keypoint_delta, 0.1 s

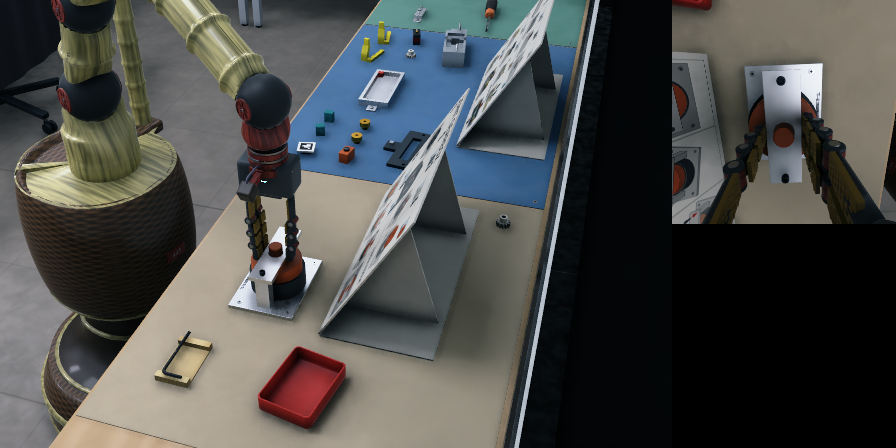R -120 844 1064, -1 100 0, -95 -1 31, 41. Base. Camera 933, -1 60 80, 100 2 0

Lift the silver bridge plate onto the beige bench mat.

R500494500490499503510499497
